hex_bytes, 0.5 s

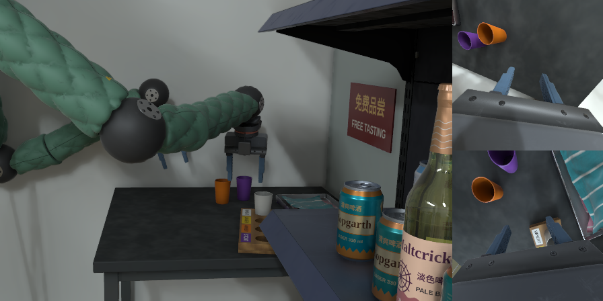R 62 325 1409, 2 99 14, 99 0 -13, 73. L -143 312 1528, 30 95 4, -94 30 -15, 53. Base. Camera 1228, 0 18 98, 100 -3 0

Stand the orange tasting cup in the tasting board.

BB04D38CA8076668035667FC7FF7FE800800800839800800800
